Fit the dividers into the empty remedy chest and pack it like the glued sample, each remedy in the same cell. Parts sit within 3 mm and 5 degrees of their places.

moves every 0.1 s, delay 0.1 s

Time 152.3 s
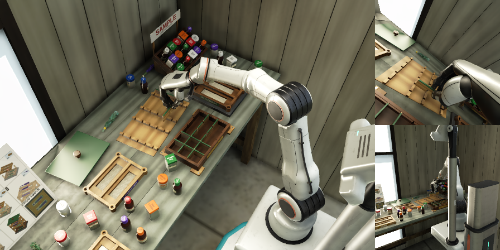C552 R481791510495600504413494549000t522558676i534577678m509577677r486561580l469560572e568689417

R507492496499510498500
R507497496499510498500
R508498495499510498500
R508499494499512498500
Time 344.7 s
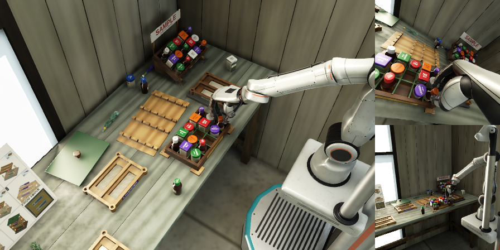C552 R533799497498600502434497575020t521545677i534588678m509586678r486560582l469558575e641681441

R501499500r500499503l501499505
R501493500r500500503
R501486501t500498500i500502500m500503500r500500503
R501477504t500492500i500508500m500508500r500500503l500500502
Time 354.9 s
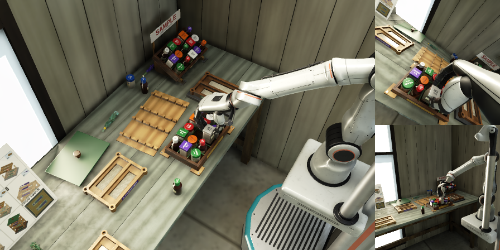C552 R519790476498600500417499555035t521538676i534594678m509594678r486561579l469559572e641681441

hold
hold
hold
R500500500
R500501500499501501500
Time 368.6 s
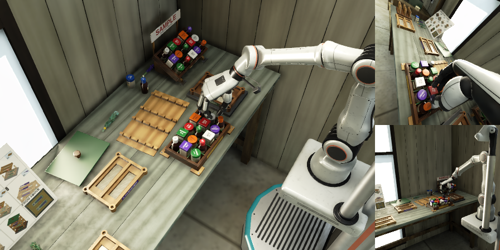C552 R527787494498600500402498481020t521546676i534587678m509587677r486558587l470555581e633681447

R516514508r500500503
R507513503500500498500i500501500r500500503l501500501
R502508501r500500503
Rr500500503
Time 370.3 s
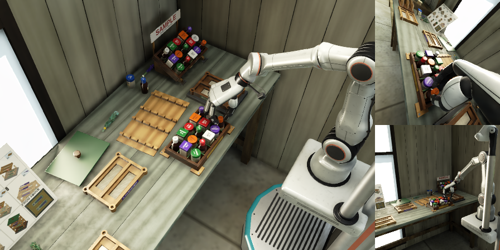C552 R533799497500600500402500481020t521546676i534588678m509587677r486557594l470555584e630682449

hold
Rt500504500i500496500m500496500
Rt500501500i500501500m500501500
Rt501507498i499498499m500498499r500500499l500500499
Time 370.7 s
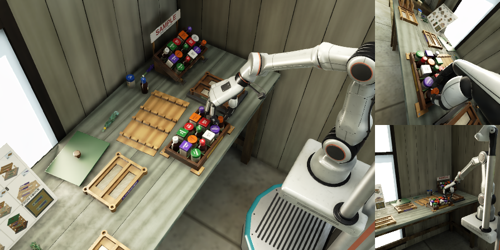C552 R533799497500600500402500481016t521547677i534585678m509584678r486557594l470555584e630682449

Rt501514495i499495498m500495497r500500496l500500496
Rt502517495i499492498m500492497l501500496
Rr500500496l501501496
R501497500i498492498m499492497r500500496l501501496
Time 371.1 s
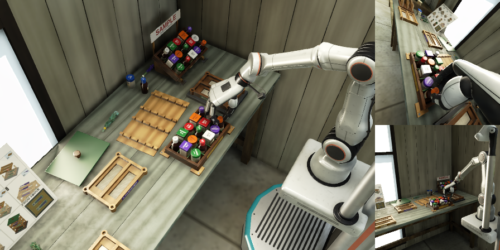C552 R533799497500600500402500481013t521550676i534585678m509584677r486557590l470555581e630682449

R501493500r500501496
R501485500i498492497r500501496l501501497
R500477500r500501496l500501497
R500477500
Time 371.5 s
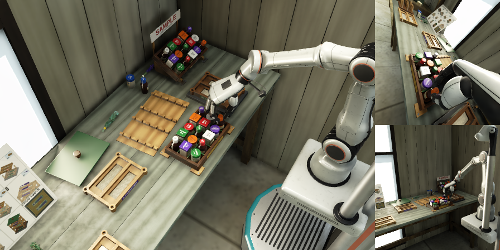C552 R533795497500600500402500481013t521550676i533585678m508584677r486558585l470557577e632681448

R501483500t501515495r500501496l500501497
R501489500
hold
Rr499502499l500501499
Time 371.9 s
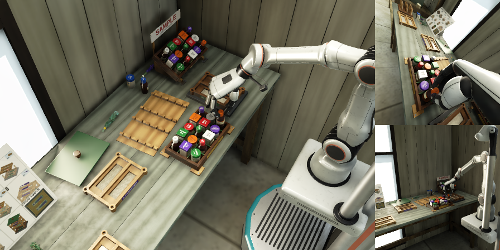C552 R533788497500600501402500481013t521550676i533585678m508584677r486558581l470558573e634681446

hold
hold
R502502502499500501500r500502499
R503505503499500502500
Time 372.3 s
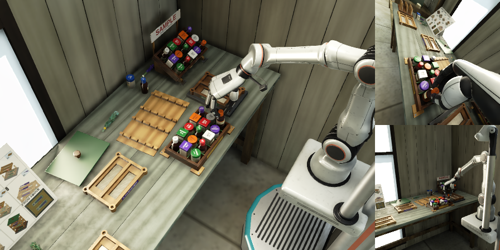C552 R533789497500600500402500481013t521550676i533585678m508584677r486560580l469559573e634681446

R502512502
R501517500
R501518500
R501516500
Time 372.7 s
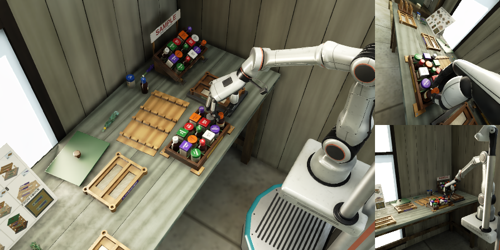C552 R533795497499600499402499481013t521550676i533585678m508584677r486561580l469559572e632681448

R501511500
R501506499
R501503499
R501501500t501511497i499494499m500494498
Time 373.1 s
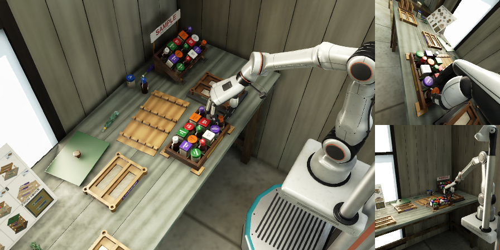C552 R533799497499600499402499481013t521550676i533585678m508584677r486561580l469559572e630682450

Rt500504499i500498499m500498499
Rt500499500i500501500m500501500
Rt500499500i500502500m500502500
Rt500499500i500502500m500502500
hold
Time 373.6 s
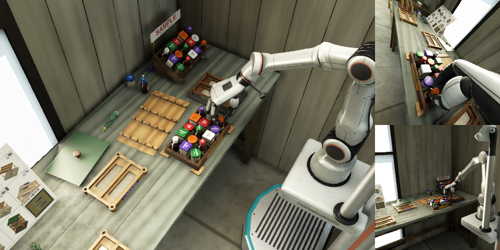C552 R533799497499600499402498481016t521548676i533586678m508585678r486561580l469559572e630682450

Rm500501500
hold
Ri500499500
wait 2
R500493500
R500486500
R501474500
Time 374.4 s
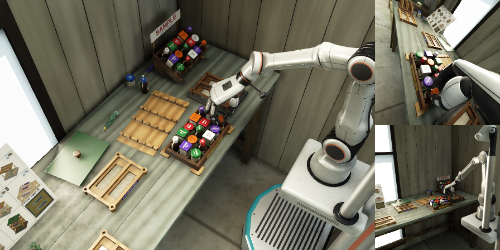C552 R533798497499600499402498481017t521548676i534586678m509587678r486561580l469559572e631681449

R501465500t500498500i500502500m500502500
R501459500t500491500i500508500m500508500r500497504l501498505
R501459500t500485500i500514500m500513500r500496506l500498504
R501459500t501482500i500517500m500517500r500497509l501497508
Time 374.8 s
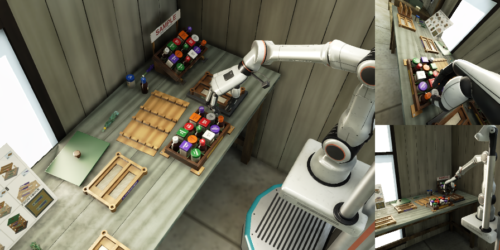C552 R533783497498600500402498481028t521542676i534591678m509592678r486559582l469558575e636681444

R501462500t501482500i500518500m500518500r500499507
R501471500t500485500i500515500m500515500r500499505l500500504
R501482500r500500503l500500503
R501492500r500500503
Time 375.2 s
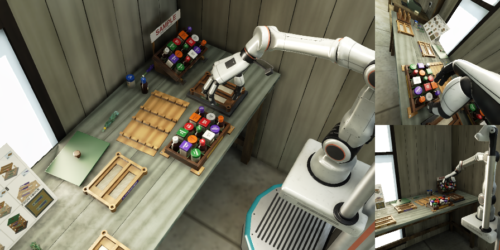C552 R534768497498600500402498481070t521521677i534613678m509613678r486557590l469556581e640681441

Rr500500503l501500502
Rl501500502
hold
hold
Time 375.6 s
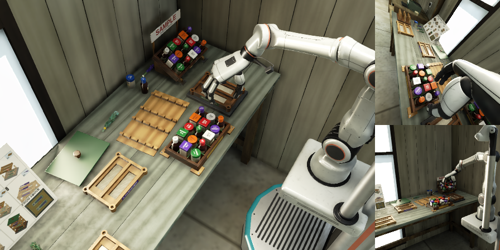C552 R534767497499600499402499481075t521518676i534615678m509615678r486557594l470556584e640681440

hold
hold
hold
hold
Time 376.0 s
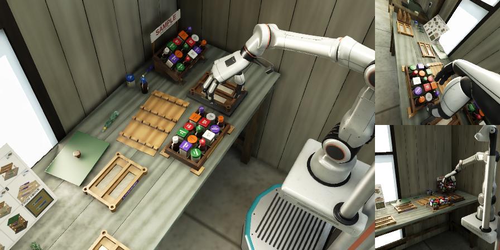C552 R534767497499600499402499481075t521518676i534615678m509615678r486557594l470556585e640681440

hold
hold
hold
hold
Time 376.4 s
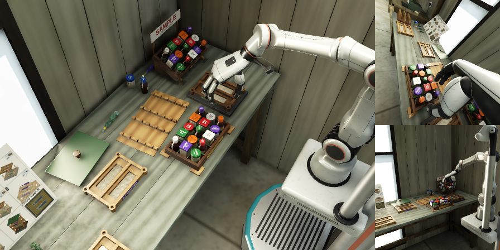C552 R534767497499600499402499481075t521518676i534615678m509615678r486557594l470556585e640681440

done
